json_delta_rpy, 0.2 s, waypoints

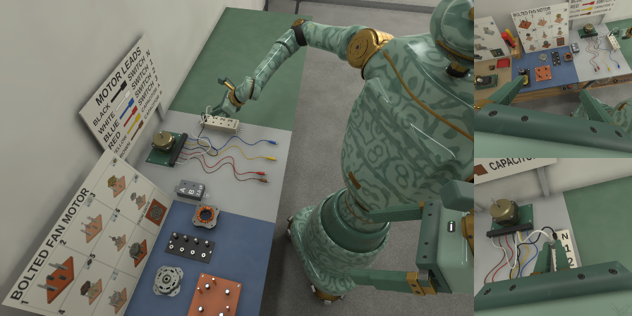R 485 -479 100, 62 -36 -70, -50 -87 1, 10. L 392 245 480, 55 -40 -73, -75 -62 -22, 110. Base. Camera 614 317 883, -15 -57 -81, -96 29 -2

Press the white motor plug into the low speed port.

{"right": {"position": {"x": -0.3, "y": -3.7, "z": -13.0}, "rotation": {"roll": -1.0, "pitch": -1.9, "yaw": -0.2}, "grip": 0.00}, "left": {"position": {"x": -0.2, "y": 0.3, "z": -0.3}, "rotation": {"roll": 0.1, "pitch": 0.0, "yaw": 0.0}}, "base": {"forward": 0.3, "left": 0.1, "turn_left": 0.0}}
